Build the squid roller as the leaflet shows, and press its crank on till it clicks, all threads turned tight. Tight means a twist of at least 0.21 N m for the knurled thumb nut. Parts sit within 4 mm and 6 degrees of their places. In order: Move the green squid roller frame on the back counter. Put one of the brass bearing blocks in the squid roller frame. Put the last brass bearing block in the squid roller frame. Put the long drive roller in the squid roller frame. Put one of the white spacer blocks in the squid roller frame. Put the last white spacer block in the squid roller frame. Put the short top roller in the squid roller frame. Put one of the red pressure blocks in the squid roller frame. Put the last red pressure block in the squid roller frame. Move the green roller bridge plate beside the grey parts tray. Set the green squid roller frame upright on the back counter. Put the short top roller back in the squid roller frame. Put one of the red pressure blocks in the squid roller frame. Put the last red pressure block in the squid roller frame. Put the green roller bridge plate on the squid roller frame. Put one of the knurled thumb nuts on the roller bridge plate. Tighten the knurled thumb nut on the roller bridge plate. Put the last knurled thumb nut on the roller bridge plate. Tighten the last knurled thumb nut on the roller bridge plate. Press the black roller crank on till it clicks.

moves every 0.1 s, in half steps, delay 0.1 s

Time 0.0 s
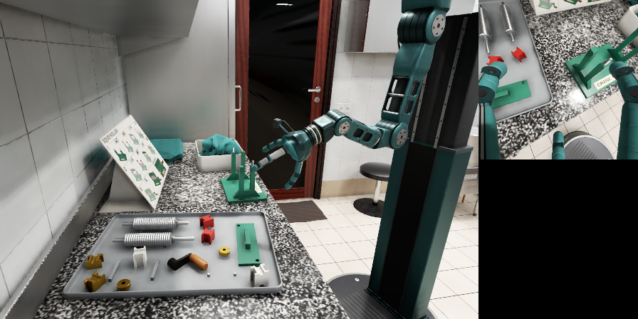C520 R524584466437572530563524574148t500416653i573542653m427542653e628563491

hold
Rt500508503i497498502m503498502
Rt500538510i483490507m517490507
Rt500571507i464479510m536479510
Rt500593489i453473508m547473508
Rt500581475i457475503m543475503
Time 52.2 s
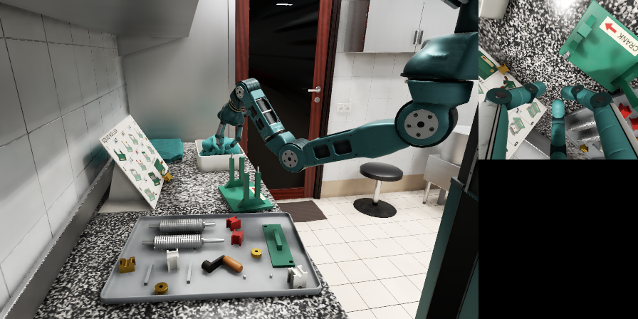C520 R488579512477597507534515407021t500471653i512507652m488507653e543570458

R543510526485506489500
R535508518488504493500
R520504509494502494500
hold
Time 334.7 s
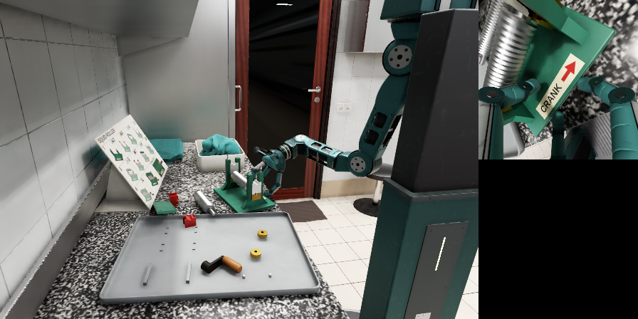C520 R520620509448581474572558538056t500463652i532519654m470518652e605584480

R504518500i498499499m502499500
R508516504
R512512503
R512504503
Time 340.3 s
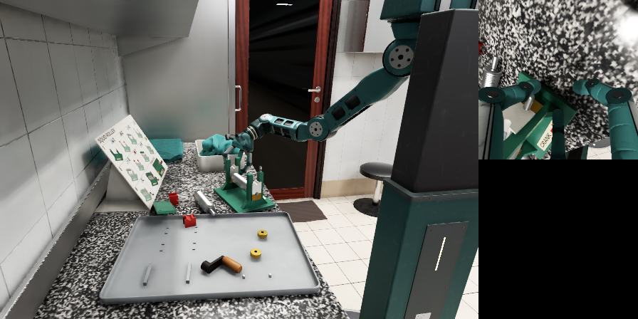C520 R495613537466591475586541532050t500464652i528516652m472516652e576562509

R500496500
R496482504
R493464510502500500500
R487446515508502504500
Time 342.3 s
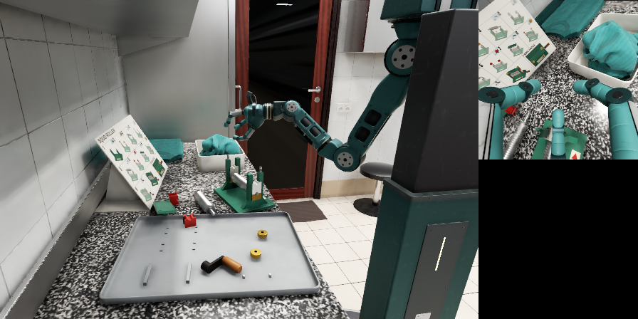C520 R495570537429557541570564531050t500464652i528516652m472516652e594581484

hold
hold
hold
B500500504
B500500516
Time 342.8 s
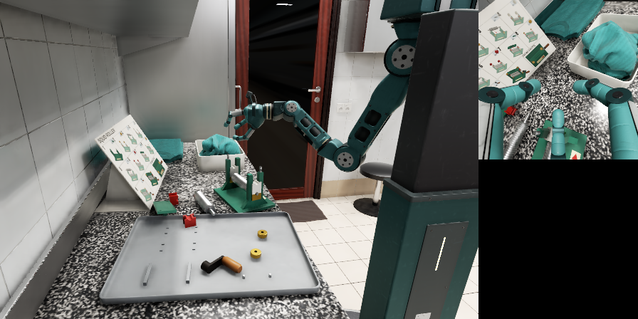C520 R495570537429557542570564531050t500464652i528516652m472516652e594581484

B500500533
R498500498 B500500550
B500500561
R498500496 B500500566
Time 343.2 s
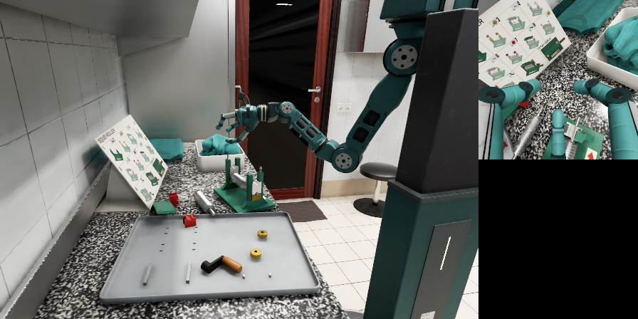C520 R485570523425557533566564539050t500464652i528516652m472516652e590581482

B500500566
B500500561
B500500551
B500500537
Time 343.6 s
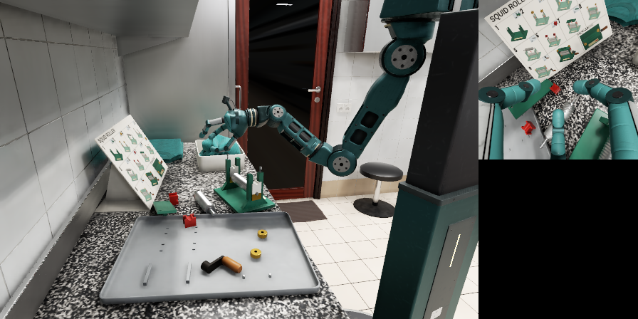C520 R473570495420557519558564551050t500464652i528516652m472516652e584581475

R500500502 B500500520
R500500504
R502500506
hold
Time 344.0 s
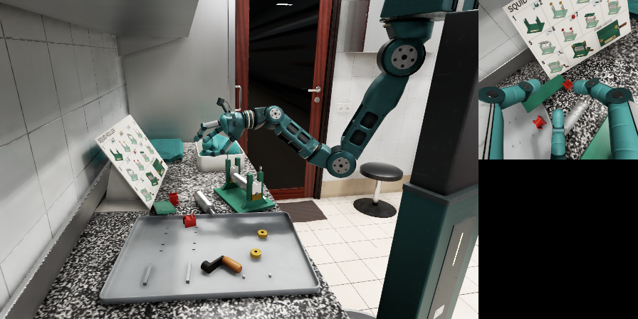C520 R470570488419557514555564554050t500464652i528516652m472516652e582581472

hold
hold
hold
R494514500498500494500
R486528501497500488500
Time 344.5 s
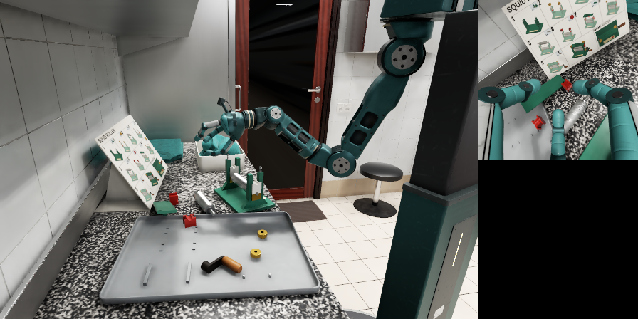C520 R471570488419557514555564554050t500464652i528516652m472516652e582581473

R482536501495498482500
R480544501495498478500
R480554501493498474500
R480562499492500468500
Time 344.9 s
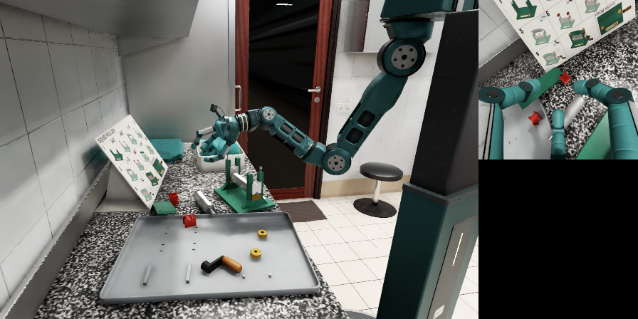C520 R467578488427567512562558552050t500464652i528516652m472516652e577579474

R480574499490500458500
R484582499487500451500
R494580498487502447500
R504570496487504447500
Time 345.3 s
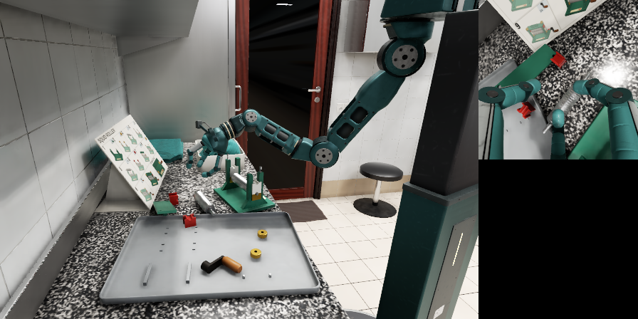C520 R464592488446584506575545549050t500464652i528516652m472516652e567573476

R512554495490506452500
R518538497492504460500
R518526497494504468500
R516518497497504472500
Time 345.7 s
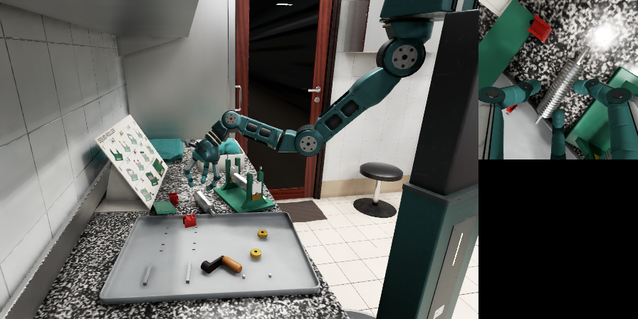C520 R467608487484599499589515543050t500464652i528516652m472516652e555564479

R514512497497504478500
R512508499497502484500
R508506500497502490500
hold
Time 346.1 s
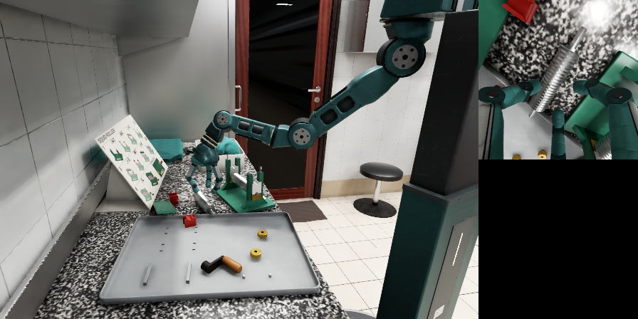C520 R471611486501600496591501541050t500464652i528516652m472516652e550559479

hold
R500498500
Rt500490500i492496501m507496501
hold
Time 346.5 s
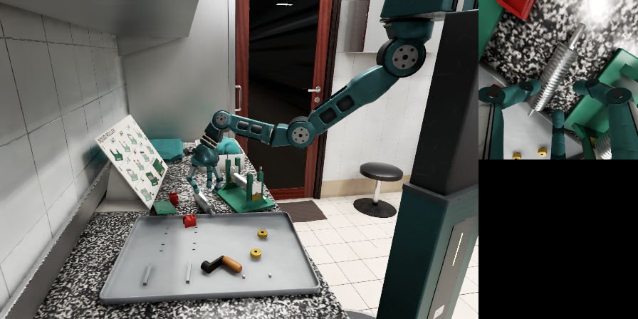C520 R471611486503600496592499540050t500464652i528516652m472516652e550559479

Ri493496500
hold
hold
hold
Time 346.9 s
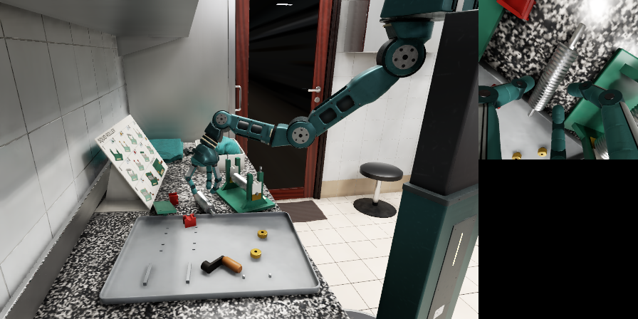C520 R471611486502600496592500540046t500454652i521512652m479512653e550559479

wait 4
R502518498
R504536498
R504544498502498500500
R502540498502498502500
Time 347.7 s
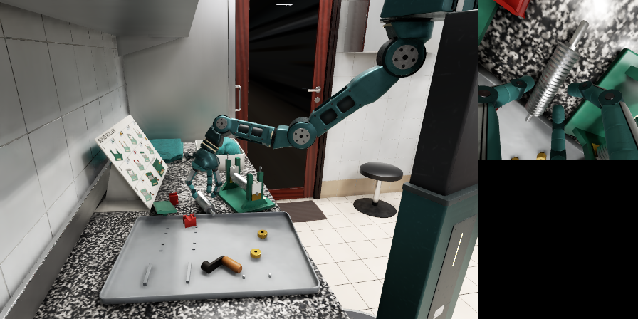C520 R471616486503600496592499540046t500454652i521512652m479512653e550559479

R502534496
R500526496
R498520498
R496516498
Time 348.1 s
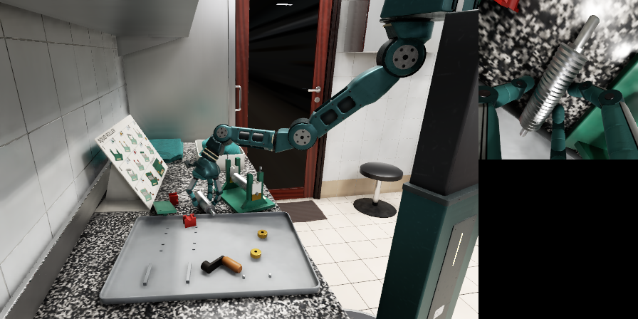C520 R472623485502600496591500541046t500454652i521512652m479512653e551560479

hold
hold
R500500500
hold
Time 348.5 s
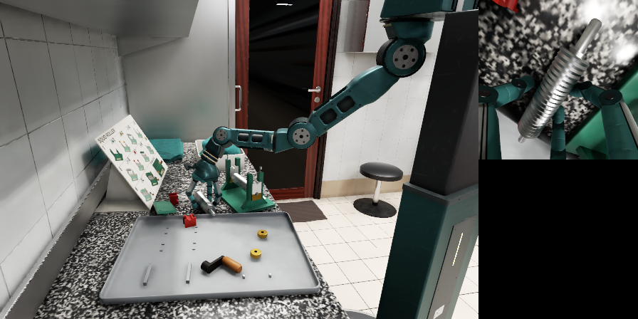C520 R471625485502600496591500541046t500454652i521512652m479512653e550559479

hold
hold
hold
hold
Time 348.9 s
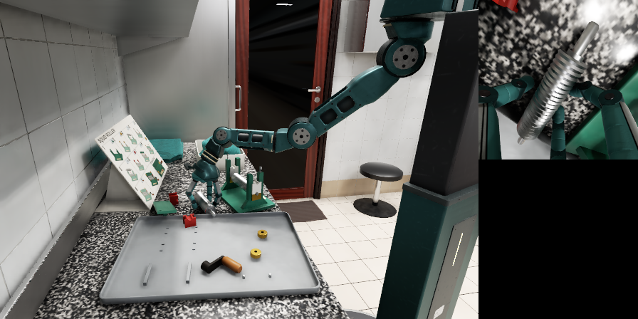C520 R471625485502600496591500541046t500454652i521512652m479512653e550559479

Rt500521501
Rt500520501
Rt500521500
Rt500524496
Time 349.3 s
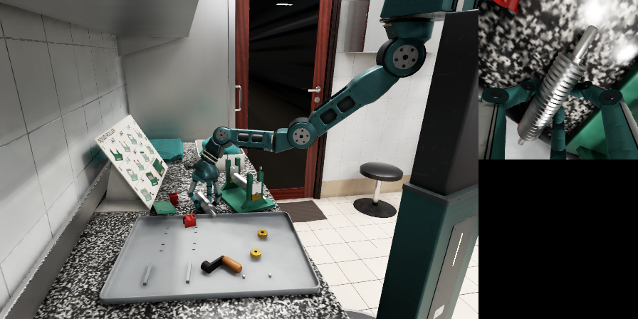C520 R471625485502600496591500541039t500465654i521512653m479512653e550559479

Rt500526495m502499499
Ri497498499m503498498
Ri495497499m505497497
Ri493496498m507496496
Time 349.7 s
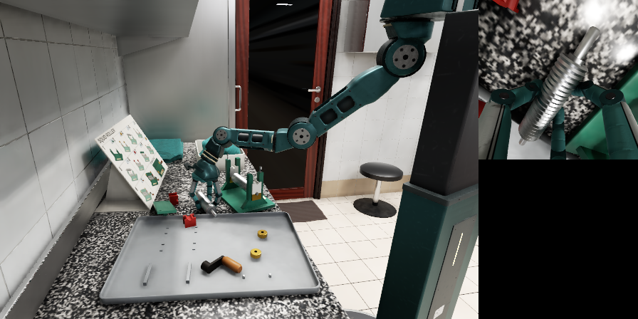C520 R471625485502600496591500541039t500468657i522513653m478513653e550559479

Ri492495498m508495496
hold
hold
R498486500
R498470500498500500500
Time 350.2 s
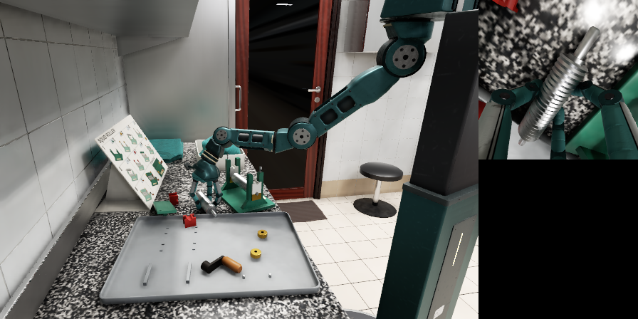C520 R471625485502600497591500541038t500468657i522513654m478513652e550559479

R496452502
R496440504
R502446504
hold
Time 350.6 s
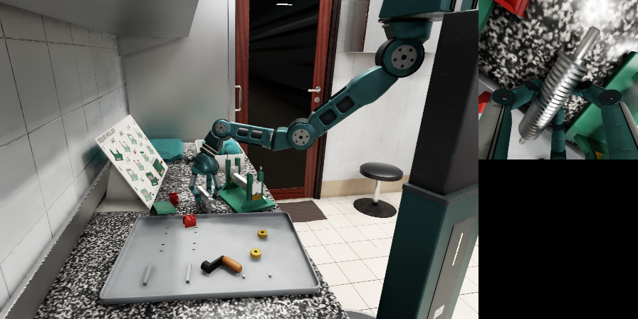C520 R471617486502600496591500541039t500468657i522513654m478513653e550560479

R500486500
hold
R498488500
R502474502
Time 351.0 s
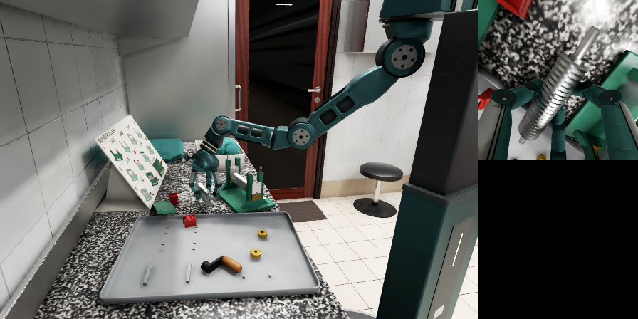C520 R471616486502600496591500541039t500468657i522513654m478513653e550560479

R504458504498498502500
R508444508
R513434511498500502500
R519424515496500502500
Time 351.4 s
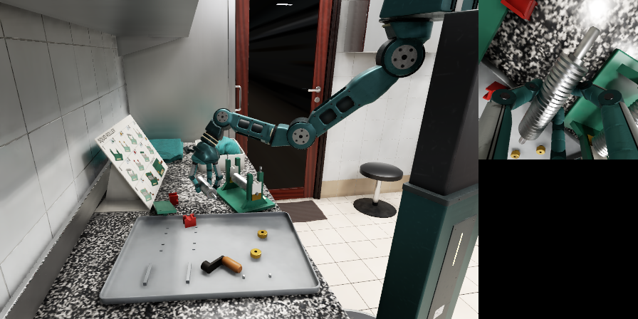C520 R472608487501600496591500542039t500468657i522513654m478513653e550559480

R527416519
R539414522
R549418525500498502500
R559432527
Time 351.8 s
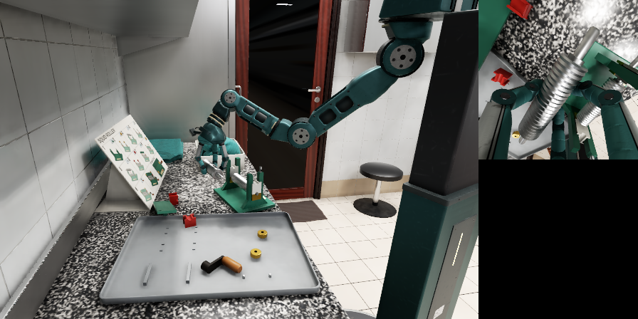C520 R478592491501600495591502542039t500468657i522513654m478513653e552560482

R566446529502498500500
R572468528504498500500
R571482526504498500500
R565496521504498498500
